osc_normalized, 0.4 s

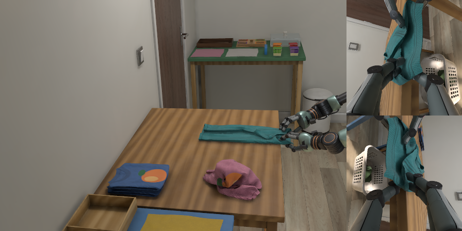R 609 -61 4, 79 54 -29, 34 0 94, 2, tips 0 -8 147, 12 9 149, -12 13 149. L 612 51 2, 78 -55 -29, -34 0 -94, 0, tips 0 8 146, 12 -6 148, -12 -13 149. Base. Camera 709 1727 861, 22 -89 -39, -97 -21 -7

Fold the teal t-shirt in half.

[-0.005, -0.002, 0.005, 0.000, 0.000, 0.000, 1.00, 0.000, 0.130, -0.088, 0.000, -0.101, -0.059, 0.000, -0.115, -0.058, -0.006, -0.001, 0.008, 0.000, 0.000, 0.000, 1.00, 0.000, -0.102, -0.062, 0.000, 0.083, -0.048, 0.000, 0.080, -0.045, 0.000, 0.000, 0.000]
